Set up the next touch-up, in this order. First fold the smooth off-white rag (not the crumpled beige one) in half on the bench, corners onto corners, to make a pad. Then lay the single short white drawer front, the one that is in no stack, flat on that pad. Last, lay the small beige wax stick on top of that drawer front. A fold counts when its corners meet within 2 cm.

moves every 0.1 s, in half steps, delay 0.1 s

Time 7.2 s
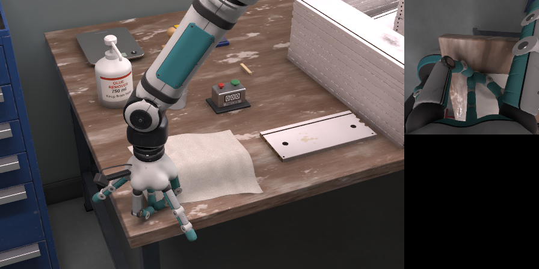C535 R479700463500600500548500588003t500492633i613463629m507508632r493508633l387463629e540557453

Rt500506499m496496501r504496501
Rt500506499m500500499r505495500
R502502500t500502497m498498498r503499498
R502502500t500505495i498501502m496496496r505496497l502501502
Rt500507493i495502505m495494495r506495495l505502505
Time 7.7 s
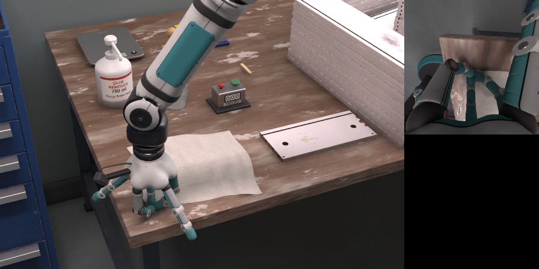C535 R479700463500600500548500588000t500495635i613463629m506507634r494505635l387463629e540556453

R504500500i493503506m495495496l507503506
R504500500i493502506r506495496l507502506
Ri494502505l506502505
Ri494502505l506502505
Ri494502504l506502504
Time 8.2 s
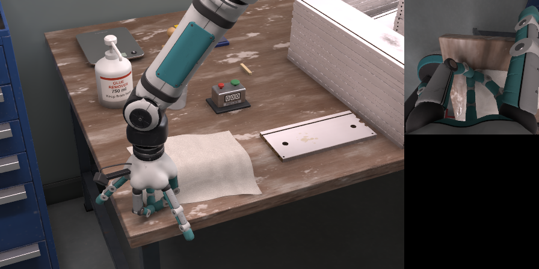C535 R479700464500600500548500588000t500495634i605466636m506505633r494504634l395466636e540556453

R504494502i496501503l504501503
R512482503
R521468506500502500500i497501502l503501502
R529458511500506500500i499500500l501500500
R535454514500514500500
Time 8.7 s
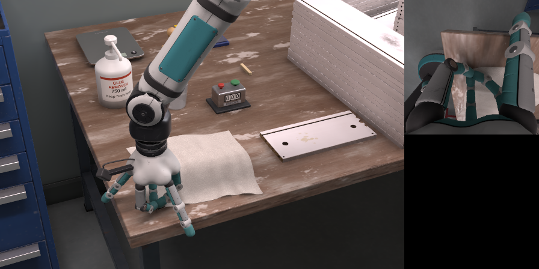C535 R481696464500600500548500588000t500495634i600468640m506505633r494504635l400468640e542552453

R539456512500526500500i499500501l501500501
R541460513500536500500i496502503l504502503
R545464515500544500500i496502502l504502502
R547466515500548500500i501500499l499500499
R551470514500552500500
